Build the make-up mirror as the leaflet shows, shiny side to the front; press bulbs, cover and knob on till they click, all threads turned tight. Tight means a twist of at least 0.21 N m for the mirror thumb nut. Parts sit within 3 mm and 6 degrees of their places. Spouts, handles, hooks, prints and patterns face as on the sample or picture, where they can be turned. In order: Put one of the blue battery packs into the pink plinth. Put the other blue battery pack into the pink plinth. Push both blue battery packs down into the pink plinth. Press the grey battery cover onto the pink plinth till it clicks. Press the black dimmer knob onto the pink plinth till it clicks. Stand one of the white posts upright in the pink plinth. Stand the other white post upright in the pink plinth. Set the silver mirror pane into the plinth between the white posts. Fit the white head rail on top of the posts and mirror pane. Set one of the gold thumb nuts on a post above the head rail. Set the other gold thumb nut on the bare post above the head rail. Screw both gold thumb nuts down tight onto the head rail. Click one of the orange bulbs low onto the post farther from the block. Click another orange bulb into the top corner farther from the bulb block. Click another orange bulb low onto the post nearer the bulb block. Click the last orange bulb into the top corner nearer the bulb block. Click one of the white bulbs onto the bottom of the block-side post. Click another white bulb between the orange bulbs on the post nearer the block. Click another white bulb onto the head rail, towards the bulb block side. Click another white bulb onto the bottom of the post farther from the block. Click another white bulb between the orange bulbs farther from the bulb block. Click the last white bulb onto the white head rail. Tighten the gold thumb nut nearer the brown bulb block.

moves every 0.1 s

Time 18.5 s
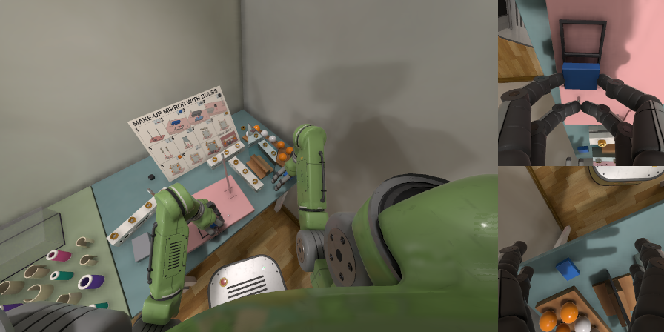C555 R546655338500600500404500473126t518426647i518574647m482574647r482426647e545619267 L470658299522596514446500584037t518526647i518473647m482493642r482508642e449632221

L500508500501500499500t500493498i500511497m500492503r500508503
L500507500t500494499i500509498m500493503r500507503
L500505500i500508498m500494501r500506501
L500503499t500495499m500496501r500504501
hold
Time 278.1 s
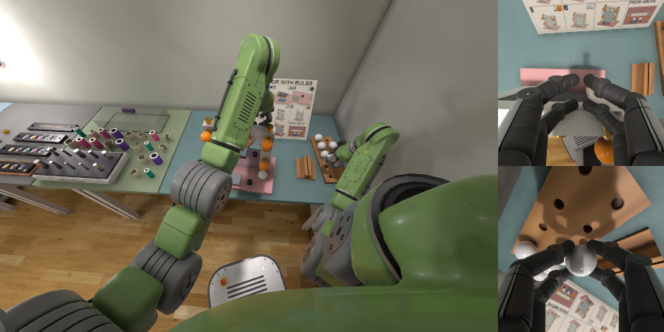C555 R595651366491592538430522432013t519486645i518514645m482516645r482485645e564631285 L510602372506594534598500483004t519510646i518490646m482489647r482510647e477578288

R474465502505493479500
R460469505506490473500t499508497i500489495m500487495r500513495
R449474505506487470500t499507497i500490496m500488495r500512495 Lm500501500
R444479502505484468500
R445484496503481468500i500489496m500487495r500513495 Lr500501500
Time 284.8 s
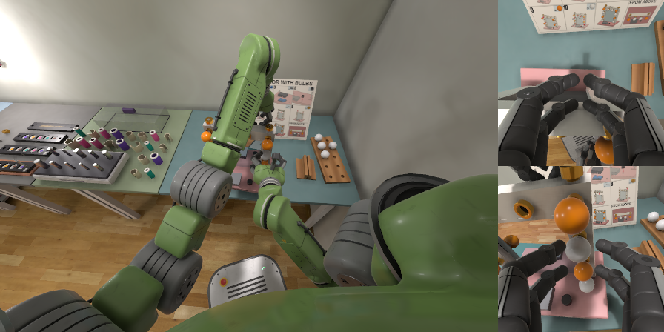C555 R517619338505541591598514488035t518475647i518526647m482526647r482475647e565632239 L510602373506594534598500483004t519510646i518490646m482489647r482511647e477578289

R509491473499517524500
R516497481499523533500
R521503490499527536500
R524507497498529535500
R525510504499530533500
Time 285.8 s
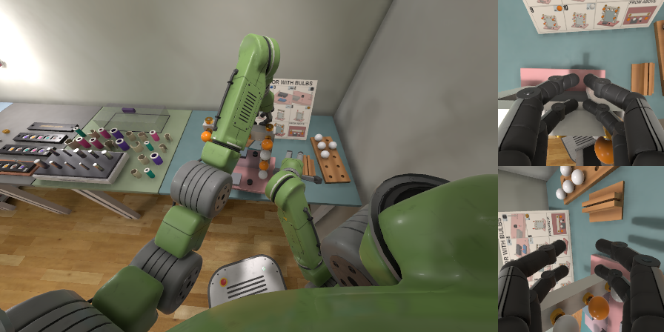C555 R544629341534562571483578440035t518475647i518526647m482526647r482475647e553638242 L510602373506594534598500483004t519510646i518490646m482489647r482510647e477578289

R534515525505534526500
R535515527506535525500
R538514528507535525500
R541513529508535525500
R544512530509536526500 Lm500500499
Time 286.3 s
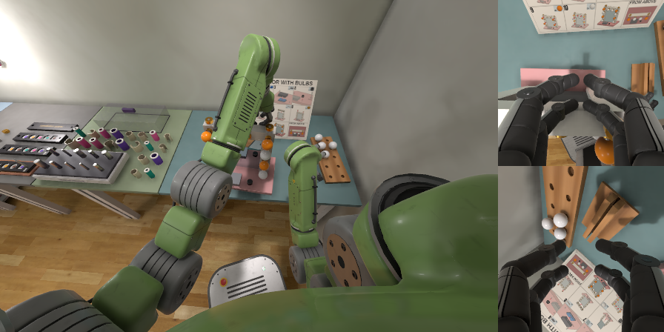C555 R566638356542573554421559482035t518475647i518526647m482526647r482475647e544641261 L510602373506594534598500483004t519510646i518490646m482489647r482511646e477578289

R546512530509535526500 Lm500500499
R547513530508533527500 Lm500499500
R547515529508531528500 Lm500500501r500500501
R540517525506526526500
R531518519504520522500
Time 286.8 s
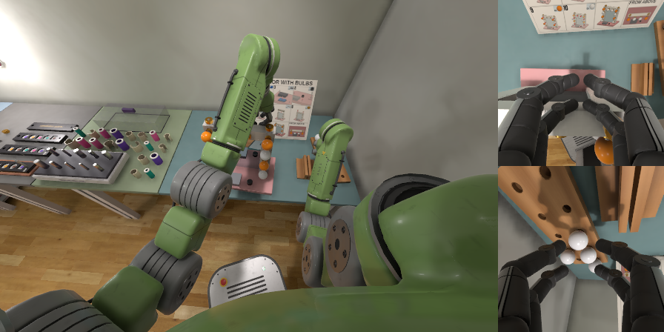C555 R589647371530586542408513538035t518475647i518526647m482526647r482475647e552639283 L510602372506594534598500483004t519510646i518490646m482489647r482510647e477578288

R518515513502513516500
R509512508502507510500
R502507503501503505500
R500502500
hold
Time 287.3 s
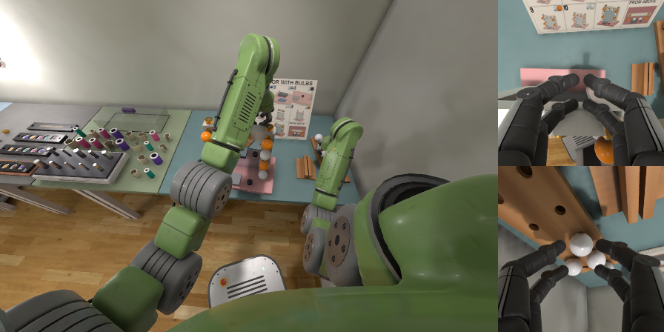C555 R593652375522589541412500548035t518475647i518526647m482525647r482475647e556638288 L510602372506594534598500483004t519510646i518490646m482489647r482510647e477578288

hold
hold
R500502500
R501506502
R503510504 Lm500500499r500500499
R504513506
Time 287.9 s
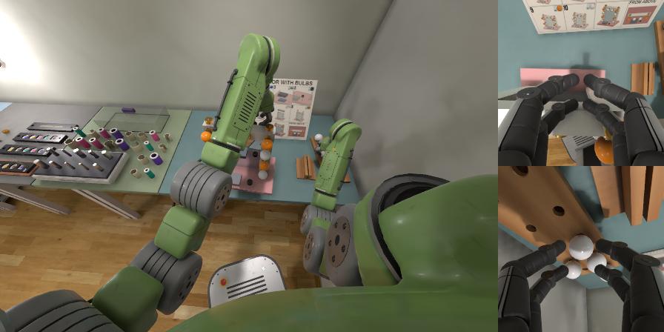C555 R594655376522589541412500547035t518475647i518526647m482525647r482475647e557638288 L510602372506594534598500483004t519510646i518490646m482489647r482510647e477578288

R504516507
R503514506t500504500i500496500m500497500r500503500
R502511503t500509500i500490500m500491500r500509500 Lr500501500
R501506502t500505499i500496499m500496499r500503499
Rt500506498i500491497m500491497r500509497
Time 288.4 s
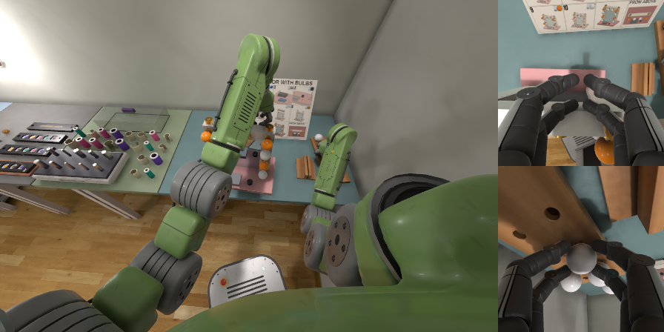C555 R596662380522589541412500547024t518480647i518521647m482521647r482479647e557639288 L510602372506594534598500483004t519510646i518490646m482489646r482510646e477578288

R500499499t500502500i500497500m500498500r500503500
Rt500504501i500496501m500497501r500504501 Lm500500501
Rt500501500i500499500m500499500r500501500 Lr500501501
R499499499t500506497i500490496m500490496r500510496
Rt500511494i500481491m500482492r500518492
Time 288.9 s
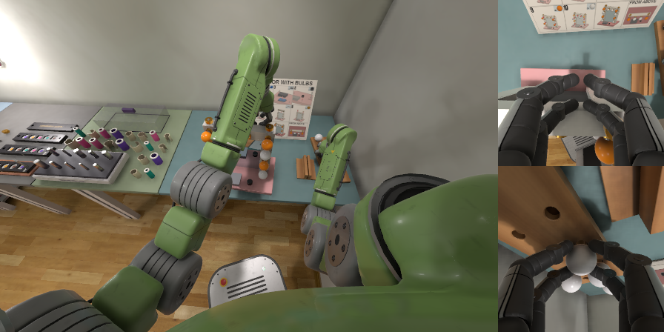C555 R596663380522588541412500547016t518484646i518516646m482517646r482484646e557639288 L510602372506594534598500483004t519510646i518490646m482490647r482511647e477578288

Rt500513494i500480490m500480491r500520491
Rm500482492
Ri500483493m500483493
Rm500484493 Lr500500501
Ri500484493 Lr500500501
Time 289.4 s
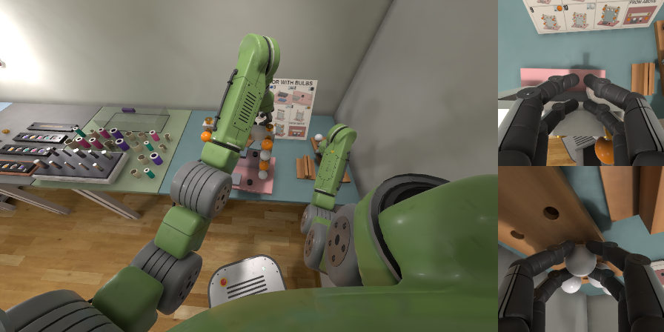C555 R596663380522588541412500547011t519486645i518513645m482514645r482485645e557639288 L510602372506594534598500483004t519510646i518490646m482490647r482511647e477578288

Lr500499500
Lr500500499
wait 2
R500494498
R500489498 Lm500500499
R499482498
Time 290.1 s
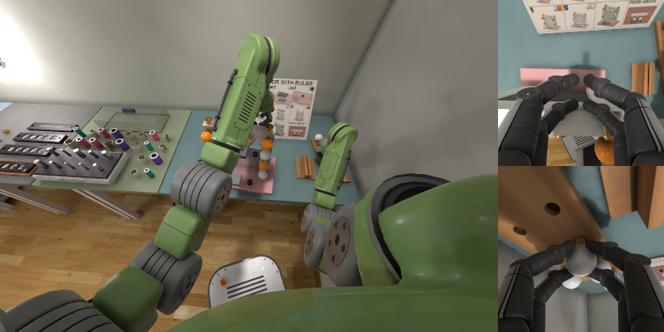C555 R596660380522588541412500547011t519486645i518513645m482514645r482485645e557638289 L510602372506594534598500483004t519510646i518490646m482490647r482511646e477578288

R499476498501500499500
R495468497501503496500
R488461495502505491500
R472462488504503485500
R458467480506500480500
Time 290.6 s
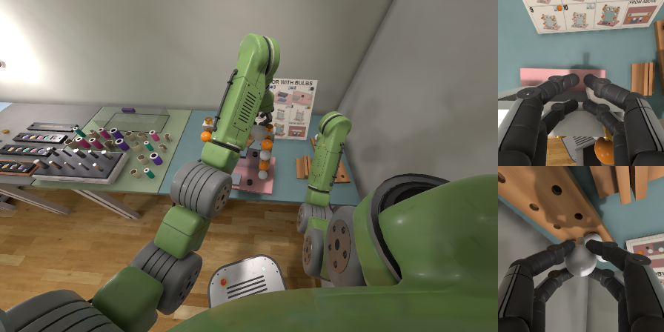C555 R588643377538581544415512551011t519486645i518513645m482514645r482485645e553637289 L510602372506594534598500483004t519510646i518490646m482489646r482510646e477578288

R450476472508495479500
R447483467508489479500
R448488462508485480500 Lm500500501
R451489460508483480500
R452489458508481480500t499510496r501519491 Lr500500501
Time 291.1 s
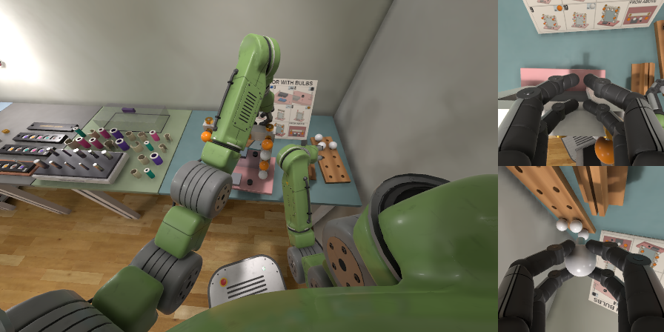C555 R562634360551556565414538535011t519486645i518513645m482514645r482485645e544644261 L510602372506594534598500483004t519510646i518490646m482490647r482511646e477578288

R454488457508481481500
R455486457508480481500
R455485457509479480500e550485456
R454483460509479481500
R453481463510479482500
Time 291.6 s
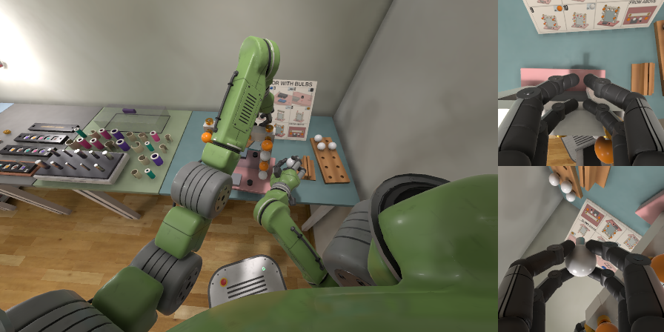C555 R538626339537528589424563512011t519486645i518513645m482514645r482485645e564641237 L510603373506594534598500483004t519510646i518490646m482489647r482511647e477579289

R451479468510478481500 Lr500500499
R449478474510477481500
R446478483511477481500
R447479492511477481500
R452482503510478481500 Lm500500499
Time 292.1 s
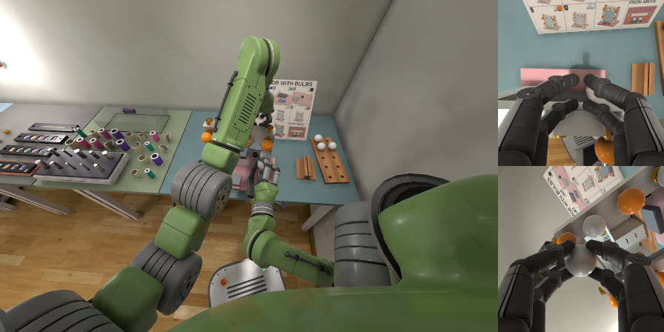C555 R510614331503503600448585499011t519486645i518513645m482514645r482485645e577639246 L510603373506594534598500483004t519510646i518490646m482490647r482511646e477579289

R460486511510479482500
R471491517510482485500
R480495520509484487500
R489497519507487489500
R495498516506490491500
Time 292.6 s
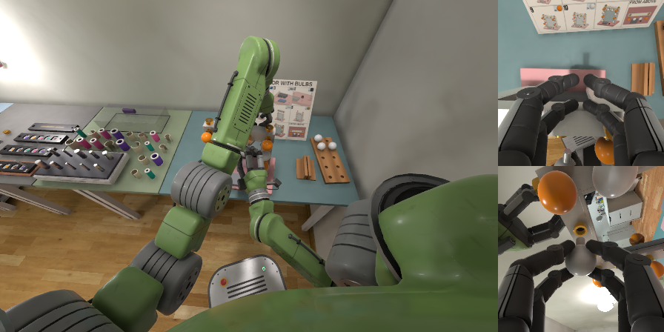C555 R499610341476491597470595502011t519486645i518513645m482514645r482485645e572639237 L510603373506594534598500483004t519510646i518490646m482490646r482511646e477579289

R498500511505494494500
R499500507504496497500
hold
R499500500 Lm500500501
R499500498500499499500
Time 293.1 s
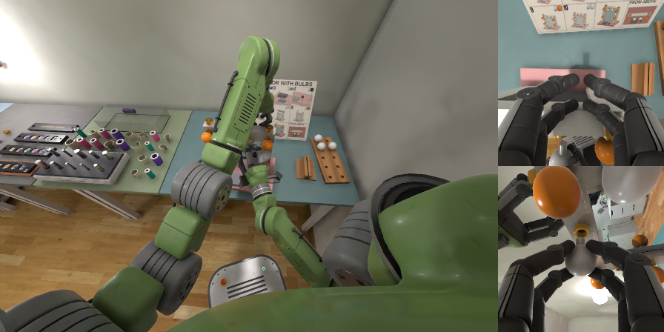C555 R498610345471488595474596505011t519486645i518513645m482514645r482485645e569639232 L510603373506594534598500483004t519510646i518490646m482489647r482511646e477579289

hold
hold
hold
Ri501484494m501484493r501519491 Lr500500501
hold
R499500498
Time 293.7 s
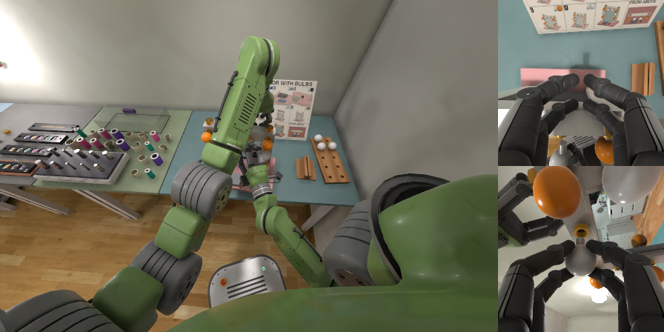C555 R498610345470488595475597504011t519486645i518514645m482514645r482485645e569639232 L510603373506594534598500483004t519510646i518490646m482490647r482511647e477579289

hold
Ri501484493m501484493r501519491
hold
Lm500500499r500500499
hold
R499500502500498500500
R500500505500497500500
R501499507500497500500
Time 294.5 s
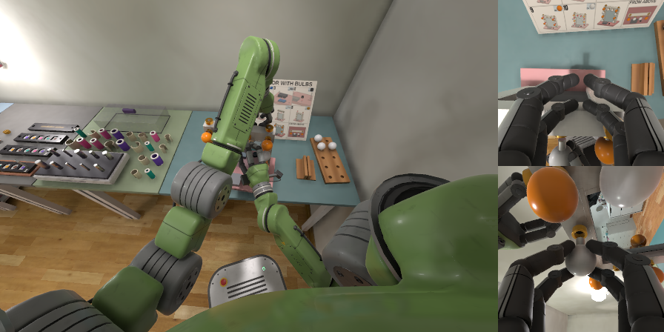C555 R498611346468488594475597504011t519486645i518514645m482514645r482485645e567638231 L510603373506594534598500483004t519510646i518490646m482489646r482510646e477579289

R501498507
R501499506
R500499503
Ri501484493m501484493r501519491
R499499499i501484493m501484493r501519491
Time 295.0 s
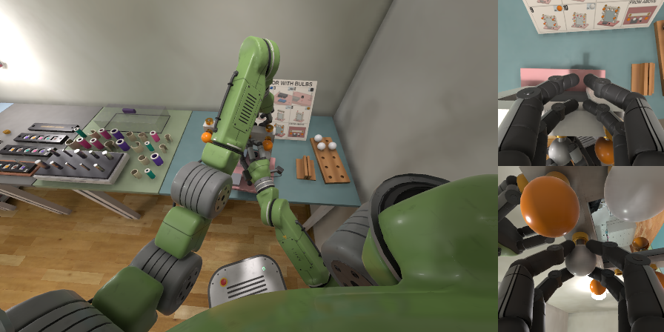C555 R499611349466488593474597503011t519486645i518514645m482514645r482485645e564638230 L510603373506594534598500483004t519510646i518490646m482490646r482510646e477579289

Ri501484493m501484493r501519491
Ri501484493m501484493r501519491 Lm500500501
Rt499513494i501480490m501480490r501523488 L500501496r500500501
R500499500t499519490i501471484m501471484r501531481 L500504495
R500499503t499520489i501470483m501470483r501532480 L499507494
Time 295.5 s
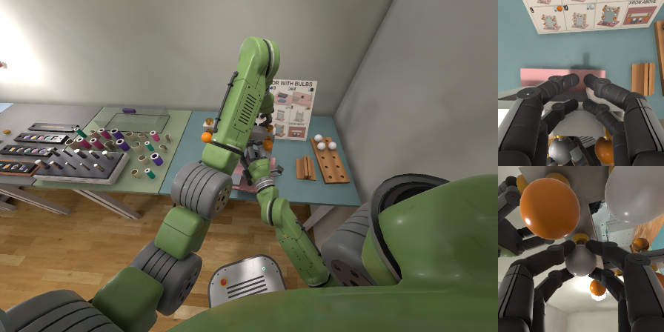C555 R499611350466488593475597503010t519487645i518513645m482514644r482486644e563639231 L510603373506594534598500483004t519510646i518490646m482489647r482510647e477579289

R501499505i501470483m501470483r501532481
R501499507501500500500t499519491i501470484m501470484r501531482
R501500509i501470484m501470484r501531483 L500507495
R502500509t500519490i500470482m500470483r500530483 Lm500499500r500499499
R501500510
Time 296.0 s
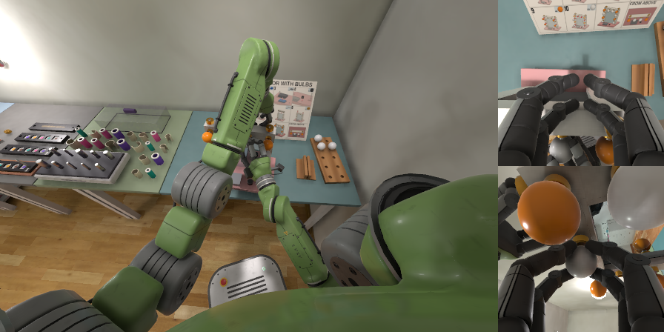C555 R500611352465487593474597504007t519489643i518512644m482514644r482486644e562638232 L510603374506593535599500483004t519510646i518490646m482491647r482512647e478579290

Lr500498499
R502499509 Lm500498500
hold
Lm500497500
R502499508t499516492i500472485m500471485r500530485 Lm500497501r500497499
R500499504500501500500t499509496i500480491m500479491r500522491 L501504496
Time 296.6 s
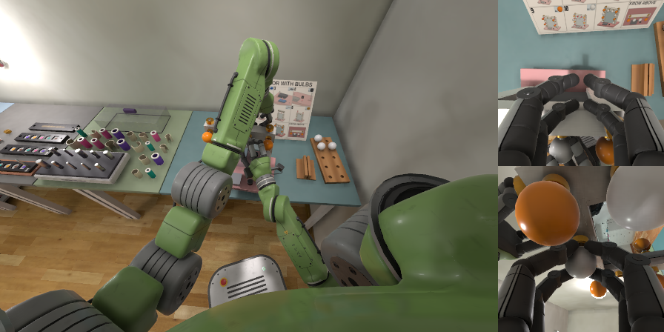C555 R500611352465487593474597504005t520491643i518512643m482513643r482486643e562638232 L510603374506593535599500483004t519510646i518490646m482491646r482511647e478579290

R499499500t499495501i500498499m500497499r500504499 L501501496m500497501
R499499500t499486503i500512503m500510503r500491503 L500500496
Rt499485503i500514503m500512503r500489503
Rt498485503i500515503m500513503r500488503
R500499498t499495501i500507501
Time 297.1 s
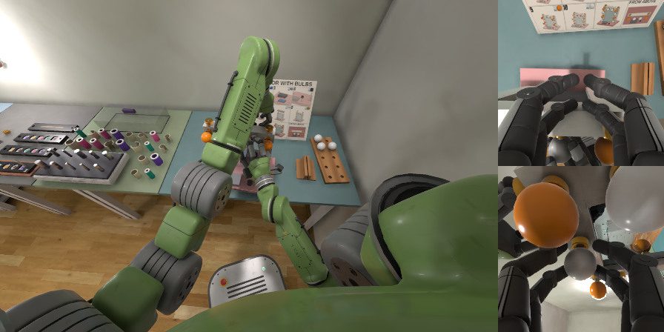C555 R499611352466487593474597504032t519475646i518524647m482524646r482476647e561639231 L510603373506594534598500483004t519510646i518490646m482489647r482510646e477579289

R501499493i500502500m500502500r500498500 L500498497
R502500488t500502500i500499500m500499500r500501500 L500495498
R504501482 L500491500r500500499
R507502476r500502500 L498486502m500501500r500501500
R508504474499502500500 L489481505
